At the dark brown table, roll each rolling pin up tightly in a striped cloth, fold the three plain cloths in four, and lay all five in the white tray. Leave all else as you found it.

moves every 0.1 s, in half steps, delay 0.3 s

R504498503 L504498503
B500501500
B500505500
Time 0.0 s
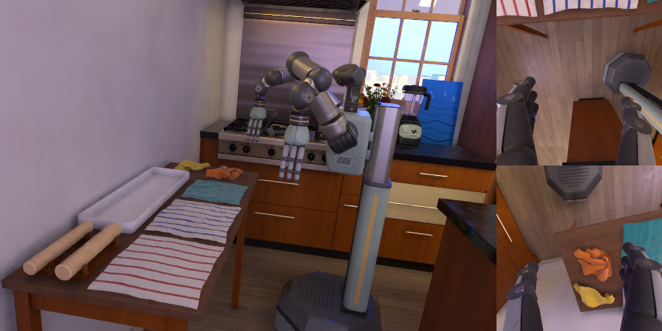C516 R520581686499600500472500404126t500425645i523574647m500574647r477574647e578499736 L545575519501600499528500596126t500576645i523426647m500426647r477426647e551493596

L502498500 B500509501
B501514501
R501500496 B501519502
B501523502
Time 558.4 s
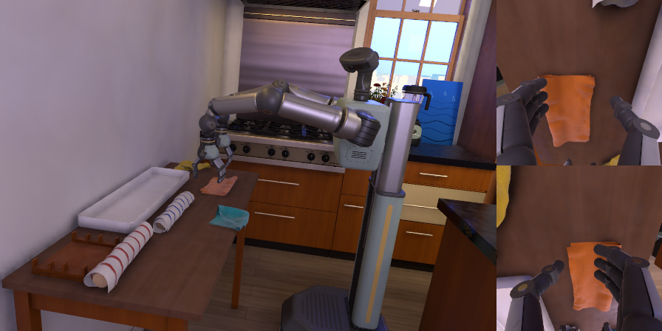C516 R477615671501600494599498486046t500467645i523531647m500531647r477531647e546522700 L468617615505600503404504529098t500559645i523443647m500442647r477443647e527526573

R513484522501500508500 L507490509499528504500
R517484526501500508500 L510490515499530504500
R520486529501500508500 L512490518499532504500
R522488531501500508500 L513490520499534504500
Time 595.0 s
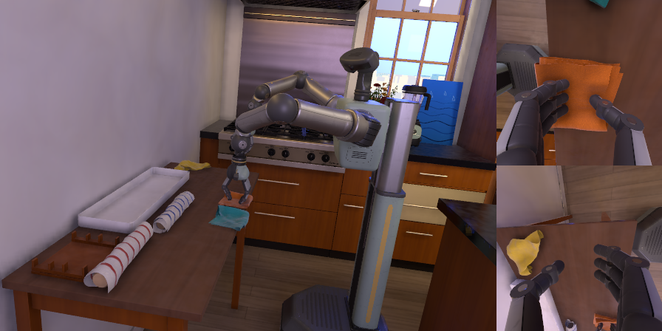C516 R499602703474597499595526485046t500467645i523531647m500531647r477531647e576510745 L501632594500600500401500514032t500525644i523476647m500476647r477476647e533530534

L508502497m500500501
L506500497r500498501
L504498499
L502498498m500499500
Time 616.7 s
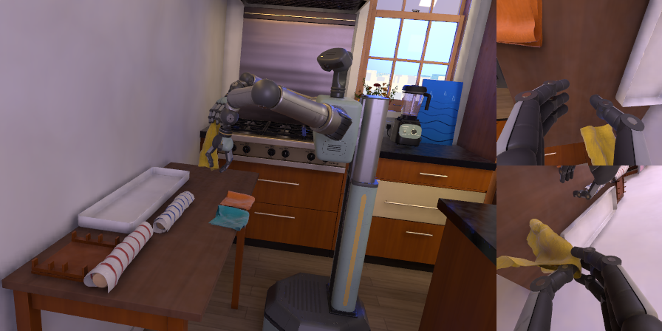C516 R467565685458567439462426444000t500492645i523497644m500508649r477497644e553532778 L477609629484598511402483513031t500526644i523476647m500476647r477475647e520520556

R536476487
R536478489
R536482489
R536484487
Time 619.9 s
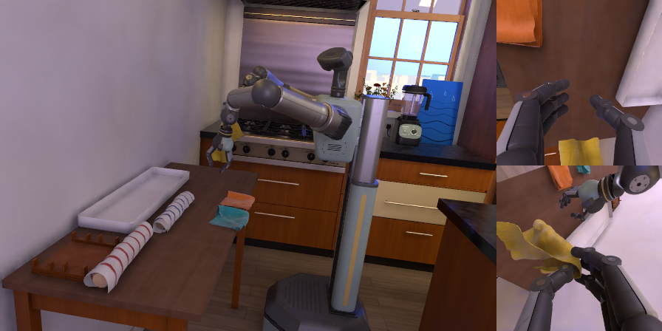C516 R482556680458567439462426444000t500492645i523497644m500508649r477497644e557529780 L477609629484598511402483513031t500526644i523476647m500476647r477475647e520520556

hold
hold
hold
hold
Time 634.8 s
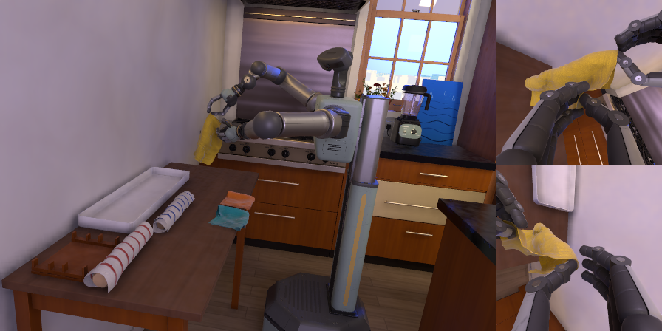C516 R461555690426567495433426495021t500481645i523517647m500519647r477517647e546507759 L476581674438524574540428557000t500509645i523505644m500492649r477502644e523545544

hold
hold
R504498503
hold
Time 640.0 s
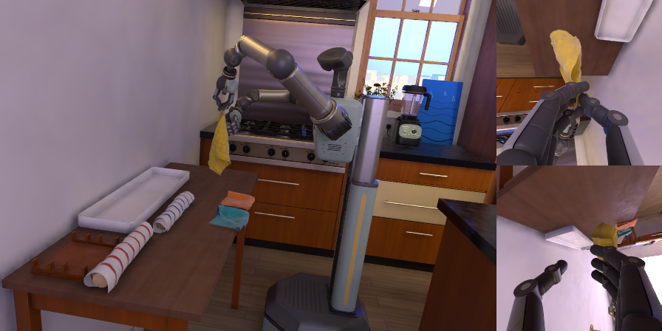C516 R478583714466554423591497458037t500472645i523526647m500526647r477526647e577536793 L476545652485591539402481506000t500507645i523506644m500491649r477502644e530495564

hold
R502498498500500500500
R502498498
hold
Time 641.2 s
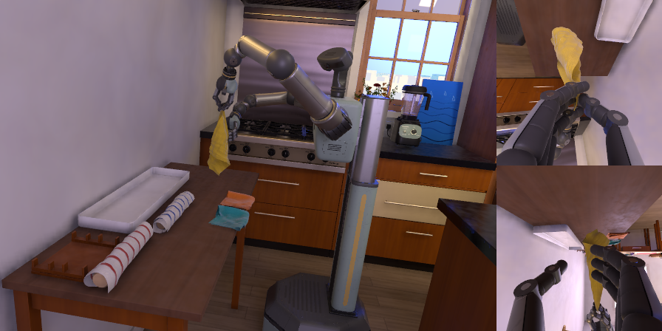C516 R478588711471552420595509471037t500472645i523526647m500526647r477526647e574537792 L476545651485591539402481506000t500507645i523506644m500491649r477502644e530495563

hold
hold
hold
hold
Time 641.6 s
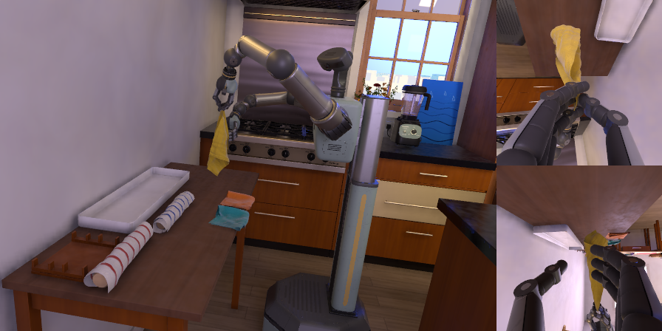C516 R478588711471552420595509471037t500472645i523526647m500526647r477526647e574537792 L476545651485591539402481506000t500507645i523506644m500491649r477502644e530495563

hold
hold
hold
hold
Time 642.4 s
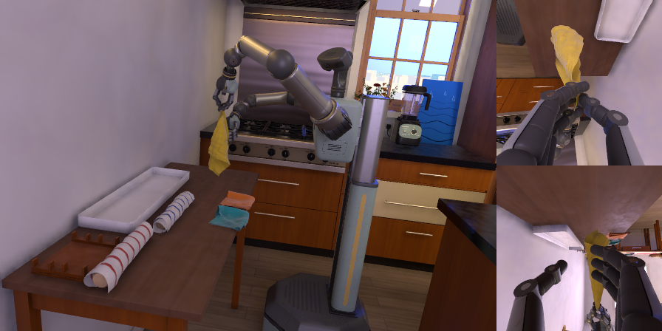C516 R478588711471552420595509471037t500472645i523526647m500526647r477526647e574537792 L476545651485591539402481506000t500507645i523506644m500491649r477502644e530495563

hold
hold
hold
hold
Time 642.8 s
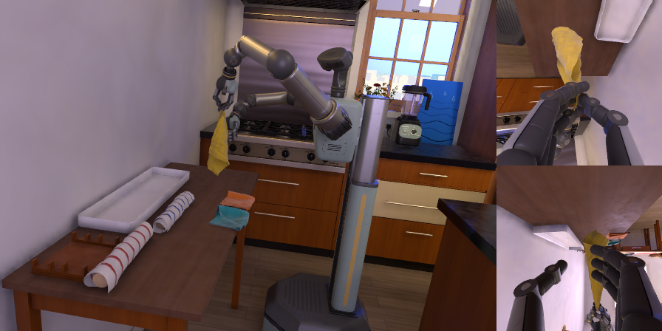C516 R478588711471552420595509471037t500472645i523526647m500526647r477526647e574537792 L476545651485591539402481506000t500507645i523506644m500491649r477502644e530495563

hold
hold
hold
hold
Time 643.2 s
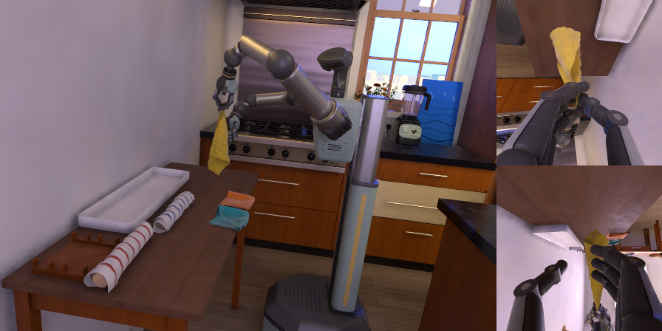C516 R478588711471552420595509471037t500472645i523526647m500526647r477526647e574537792 L476545651485591539402481506000t500507645i523506644m500491649r477502644e530495563

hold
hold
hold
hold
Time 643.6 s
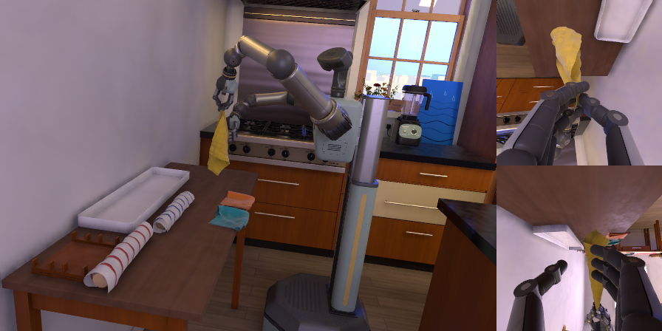C516 R478588711471552420595509471037t500472645i523526647m500526647r477526647e574537792 L476545651485591539402481506000t500507645i523506644m500491649r477502644e530495563

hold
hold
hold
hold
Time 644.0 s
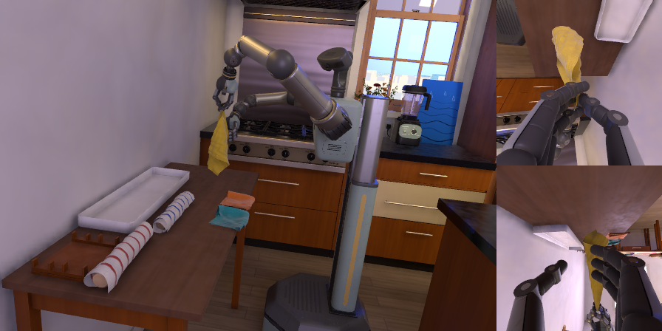C516 R478588711471552420595509471037t500472645i523526647m500526647r477526647e574537792 L476545651485591539402481506000t500507645i523506644m500491649r477502644e530495563

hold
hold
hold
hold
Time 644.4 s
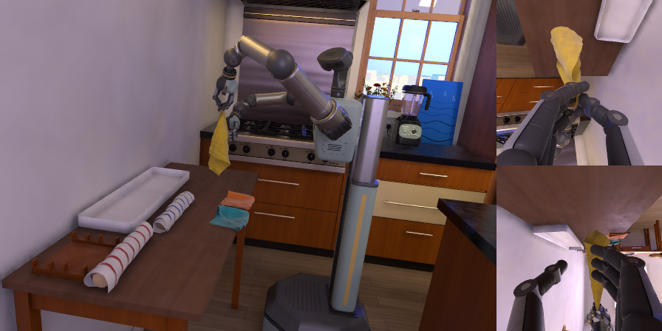C516 R478588711471552420595509471037t500472645i523526647m500526647r477526647e574537792 L476545651485591539402481506000t500507645i523506644m500491649r477502644e530495563

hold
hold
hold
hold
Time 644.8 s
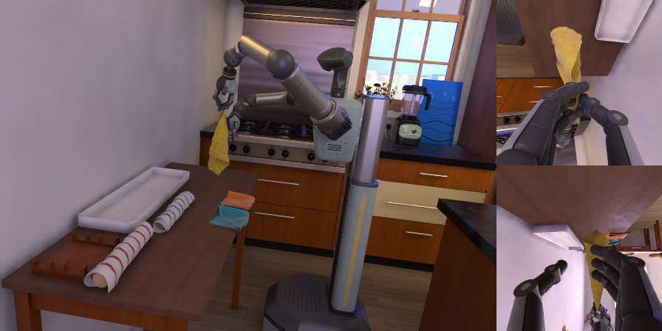C516 R478588711471552420595509471037t500472645i523526647m500526647r477526647e574537792 L476545651485591539402481506000t500507645i523506644m500491649r477502644e530495563

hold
R516502484498508500500t500501500i500499500m500499500r500499500
R528504469498516500500
R531502464496518499500t500504499i500498499m500497499r500498499
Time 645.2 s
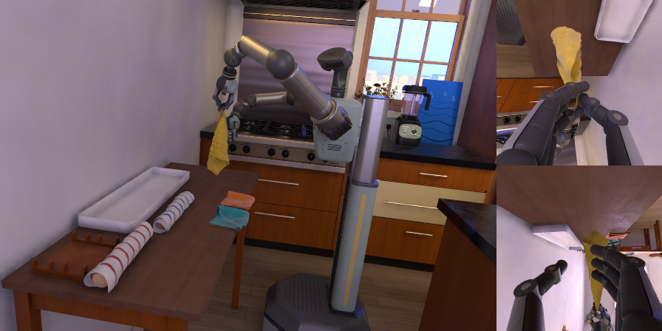C516 R478588711471552420595509471037t500472645i523526647m500526647r477526647e574537792 L476545651485591539402481506000t500507645i523506644m500491649r477502644e530495563

R531502464496518499500t500502500i500498500m500498500r500499500
R529504464496518499500r500499500
R527504463496518501500t500505499i500497500m500497500r500497500
R525504465496518499500t500501500i500499500m500499500r500498500
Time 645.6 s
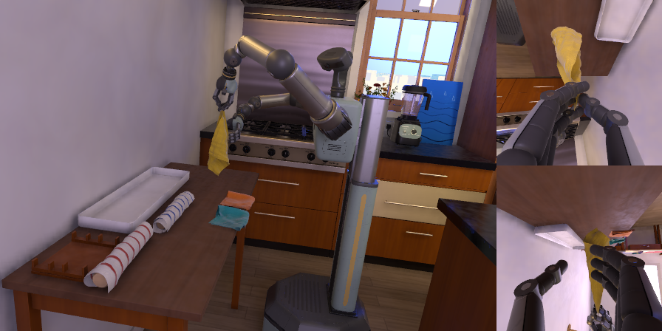C516 R483589705463551422592508461033t500474645i523524646m500525646r477525646e580540795 L476545651485591539402481506000t500507645i523506644m500491649r477502644e530495563

R523504467496518499500
R519504466496518499500
R517504466496518499500e490498497
R515504466496518499500
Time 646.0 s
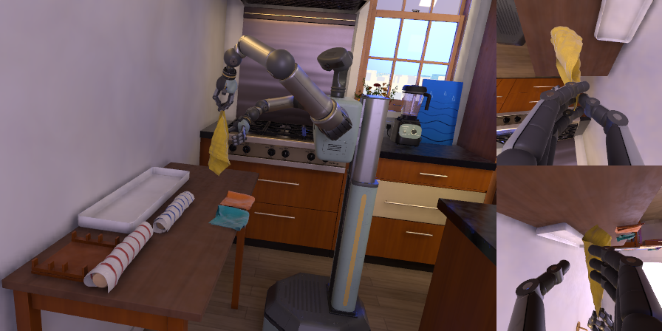C516 R488590698452548427585506448029t500477644i523523647m500523647r477523646e583542796 L476545651485591539402481506000t500507645i523506644m500491649r477502644e530495563

R513504465496520499500
R508506467496520501500
R506504467496520503500
R506504467496522503500
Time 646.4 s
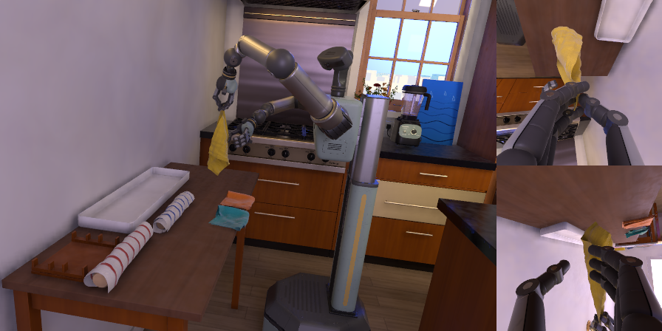C516 R490591691442546433577504436029t500476645i523523647m500523647r477523646e581543795 L476545651485591539402481506000t500507645i523506644m500491649r477502644e530495563

R508504467496522503500
R506504467497522506500
R505504466497522506500
R504504468496522503500e448514469
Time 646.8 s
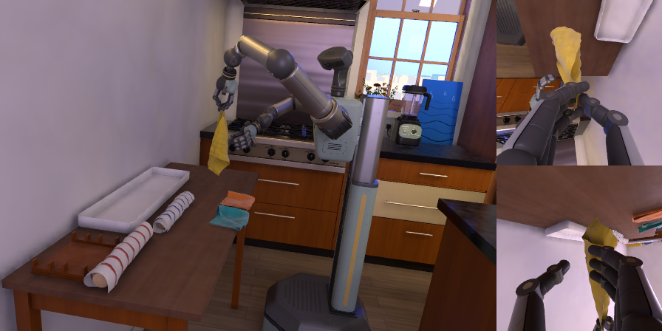C516 R491592684431543442566503425030t500476645i523523647m500523647r477523646e574545793 L476545651485591539402481506000t500507645i523506644m500491649r477502644e530495563

R504504468496522503500
R503504466496522503500
R503504466495522505500
R500504468495522505500
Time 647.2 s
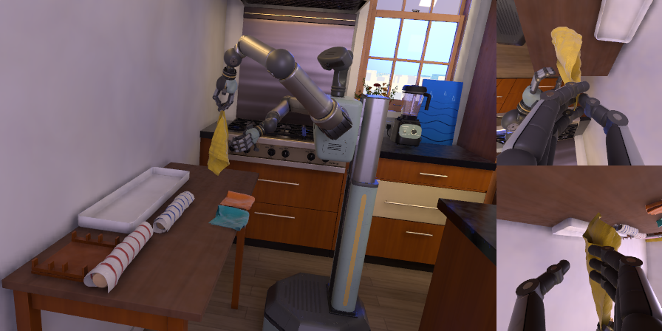C516 R492594677421539452552502415030t500476645i523523647m500523647r477523646e563549787 L476546651485591539402481506000t500507645i523506644m500491649r477502644e530495563

R500504472496522503500e440532448
R500502484498514502500e460514464
Re488506486
hold
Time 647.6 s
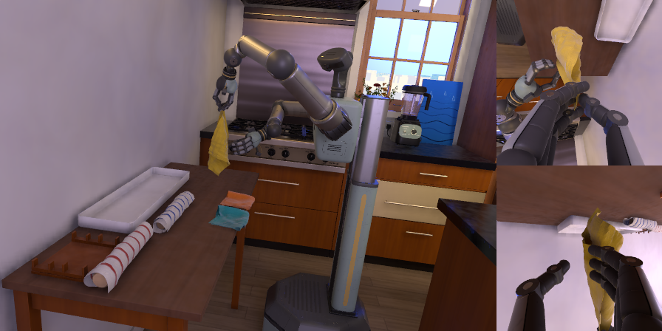C516 R491595670413535465538500407030t500476645i523523647m500523647r477523646e551557777 L476545651485591539402481506000t500507645i523506644m500491649r477502644e530495563

hold
hold
hold
hold
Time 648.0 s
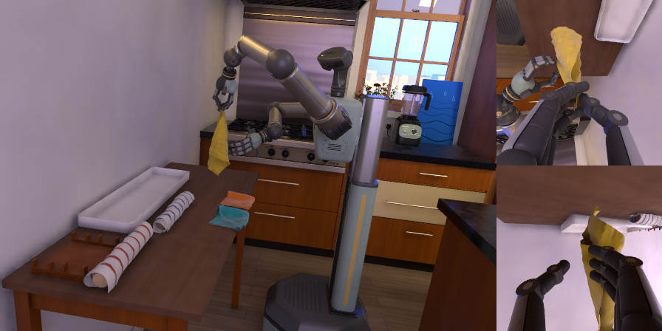C516 R491595669412535468534499406030t500476645i523523647m500523647r477523646e549557775 L476545651485591539402481506000t500507645i523506644m500491649r477502644e530495563

hold
hold
hold
hold
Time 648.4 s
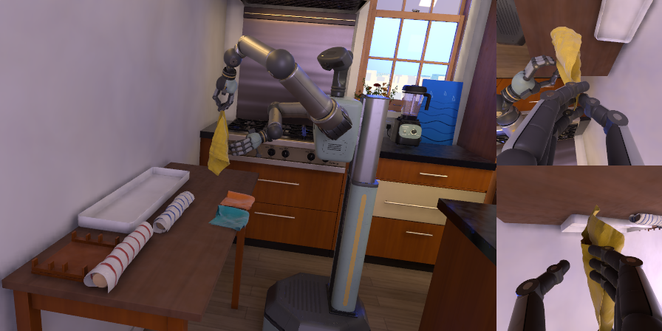C516 R491595669412535468534499406030t500476645i523523647m500523647r477523646e549557775 L476545651485591539402481506000t500507645i523506644m500491649r477502644e530495563

hold
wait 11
R507500495500500502500 L504498501502492500500
R509498493 L504498501502486500500
R507496491 L502498498500484500500e505494505
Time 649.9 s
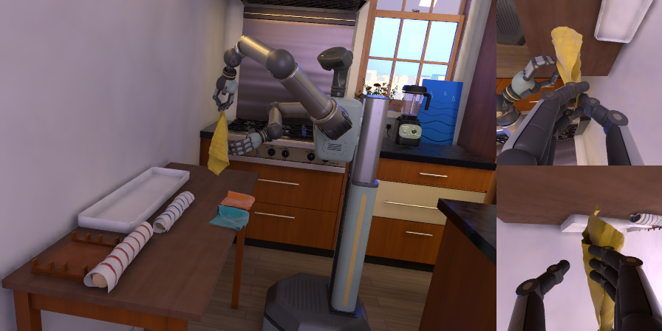C516 R491595669412535468534499406030t500476645i523523647m500523647r477523646e549557775 L476545651485591539402481506000t500507645i523506644m500491649r477502644e530495563

R507496493500502502500e482488483 L504498501500484500500
R509498493e471476472 L504498503500484500500e507490505
R507498491e473474472 L502498500500482500500
R507498493500502502500e470470466 L504498499500482500500
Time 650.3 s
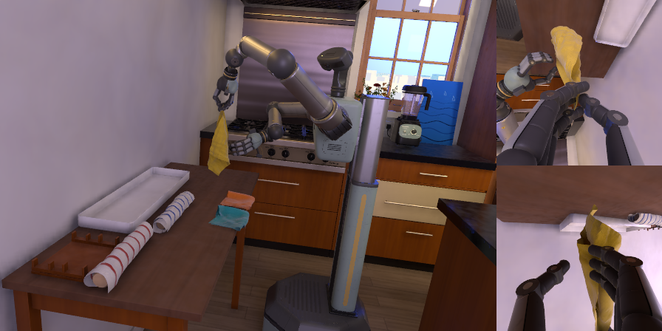C516 R492594668411534468533499406030t500476645i523523647m500523647r477523646e546555772 L476545651480591537402481495000t500507645i523506644m500491649r477502644e531494563

R507498493e469462464 L504500499500484500500
R509498491e471456460 L502500498500484500500
R509496493500502502500e466448451 L502498500500484500500
R509498493e467444443 L504500501500484500500e503494508
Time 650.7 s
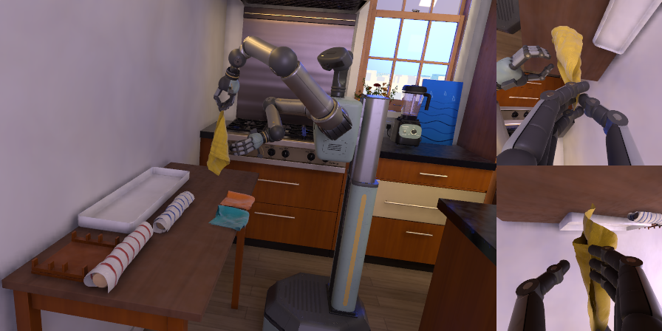C516 R493594666411533469533499405030t500476645i523523647m500523647r477523646e539548765 L476546651476591534403481482000t500507645i523506644m500491649r477502644e532493563

R509498493e476444440 L504498501500484500500
R509496493e480442439 L504496501500484502500
R509498493500502502500e484450441 L504498501500482500500e505490511
R509498493e490458452 L504498503500482500500
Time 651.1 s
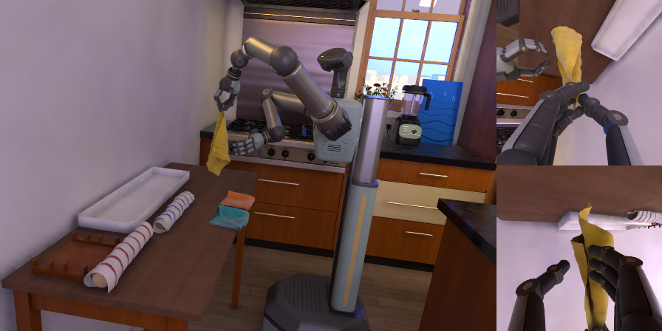C516 R494593664410532469532499405030t500476645i523523647m500523647r477523646e533534753 L476545651472591531406481470000t500507645i523506644m500491649r477502644e533491564

R511500493e498470471 L504498503500484500500e508486513
R511498495e502482484 L504498503500484500500
R511498495502502502500e499488494 L504498501500484500500
Re500498502
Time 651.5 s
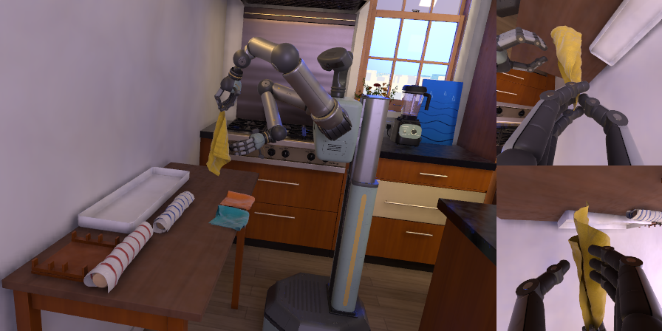C516 R495593663410531470531499405030t500476645i523523647m500523647r477523646e530523741 L476545651468591527411481458000t500507645i523506644m500491649r477502644e535488566

R506500499500500500500 L502498500
hold
hold
hold
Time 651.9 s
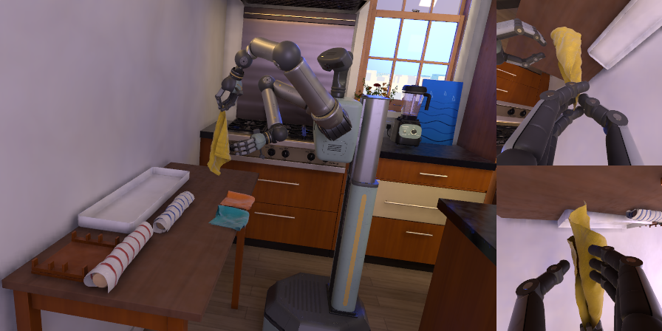C516 R496593662409531471531500405030t500476645i523523647m500523647r477523646e530521740 L476545651466591525414481452000t500507645i523506644m500491649r477502644e535487568

hold
L504498501
L504498503
Re500502502 L504498503
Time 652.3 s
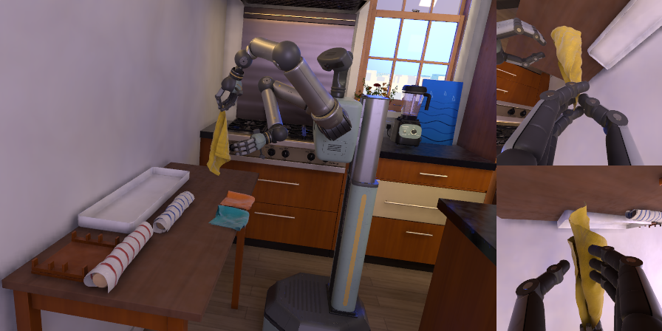C516 R496593662410531471531500405030t500476645i523523647m500523647r477523646e530521740 L476545651466591525414481452000t500507645i523506644m500491649r477502644e535487568

hold
hold
hold
R504500501
hold
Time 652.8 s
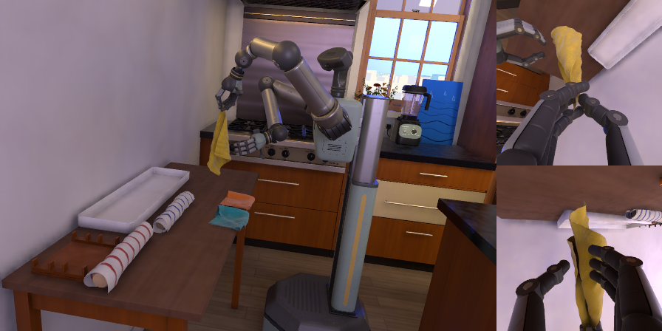C516 R496593662410531471531500405030t500476645i523523647m500523647r477523646e530520740 L476545652466591525414481452000t500507645i523506644m500491649r477502644e535487568

L504498501500498500500
L500498502502490498500e503494510
Re499506504 L498500502505478495500e506486517
L496500501505470491500
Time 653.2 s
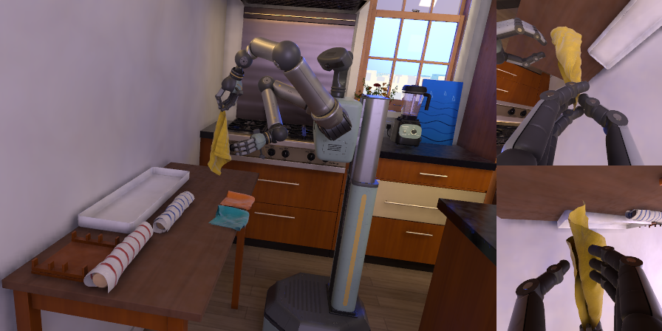C516 R496593662410531471531500405030t500476645i523523647m500523647r477523646e530521740 L476545652466591525414481452000t500507645i523506644m500491649r477502644e535487568

L494500503508470489500
L494500503508470489500e497494522
L494500501505468491500e507484525
L496498501505468491500
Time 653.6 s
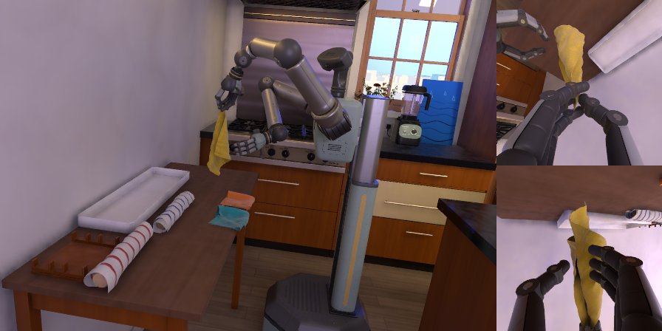C516 R496593662410531471531500405030t500476645i523523647m500523647r477523646e530521740 L475545652467592522423487437000t500507645i523506644m500491649r477502644e535485571

L496498501507470491500
L494500501507470491500e494500517
L494500501507470491500
L494498503507470491500e503492523
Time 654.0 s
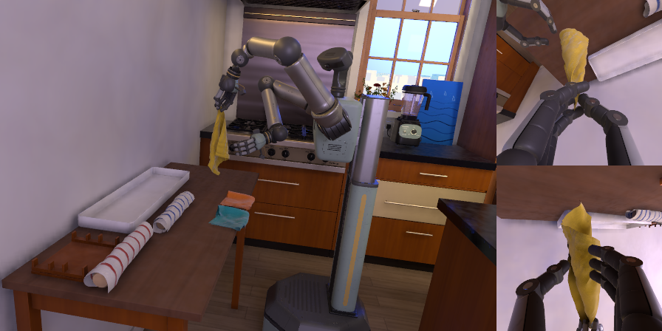C516 R496593662410531471531500405030t500476645i523523647m500523647r477523646e530520740 L473546652469593519439496421000t500507645i523506644m500491649r477502644e535484575

L496500501507470491500
L496498501505468491500
L494500501506468489500e495498524
L494500501507470491500e503490523
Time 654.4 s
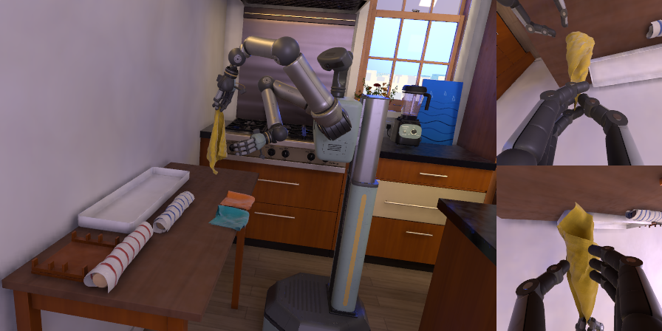C516 R496593662410531471531500405030t500476645i523523647m500523647r477523646e530521740 L471546652472594517459504409000t500506645i523506644m500491649r477502644e536482579

L496498501505468493500
L496498501503468494500
L494500501503468494500
L494500503505466495500e497500526
